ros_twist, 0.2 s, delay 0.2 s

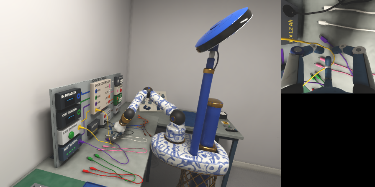R 517 89 60, 50 -15 -85, -82 24 -52, 23, tips 0 -20 133, 17 10 133, -17 10 133. Base. Camera 137 1055 663, 19 -95 -24, -97 -22 8

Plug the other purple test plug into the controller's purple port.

twist: {linear: {x: 0.011, y: -0.002, z: -0.003}, angular: {x: 0.00, y: 0.00, z: 0.00}}
gripper: {position: 0.024}
thumb: {thumb_x: 0.000, thumb_y: 0.000, thumb_z: 0.000}
index: {index_x: 0.000, index_y: 0.000, index_z: 0.000}
middle: {middle_x: 0.000, middle_y: 0.000, middle_z: 0.000}
cmd_vel: {linear: {x: 0.000, y: 0.000}, angular: {z: 0.00}}
